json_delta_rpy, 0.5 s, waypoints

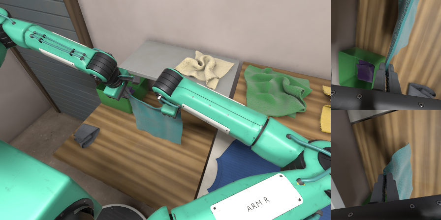R 547 -184 295, 41 -1 -91, -91 0 -41, 4. L 541 40 293, 39 0 -92, -92 0 -39, 4. Base. Camera 119 -328 808, 60 27 -75, 41 -91 -1

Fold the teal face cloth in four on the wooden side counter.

{"right": {"position": {"x": -31.6, "y": 0.8, "z": -59.9}, "rotation": {"roll": 0.1, "pitch": 2.4, "yaw": -0.1}, "grip": 0.00}, "left": {"position": {"x": -32.1, "y": 0.0, "z": -59.5}, "rotation": {"roll": -0.2, "pitch": 2.5, "yaw": 0.0}, "grip": 0.04}, "base": {"forward": -0.2, "left": -0.1, "turn_left": 0.0}}
